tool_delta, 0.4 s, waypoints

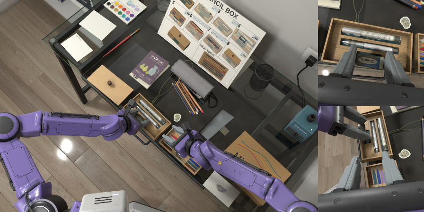R 53 1178 370, -54 64 55, 71 0 70, 41. L -64 1249 460, 46 76 46, 70 0 -71, 53. Base. Camera 2058, 1 93 38, 100 -1 0

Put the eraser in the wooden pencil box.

R500500500 L498500507500500500490 B500500500
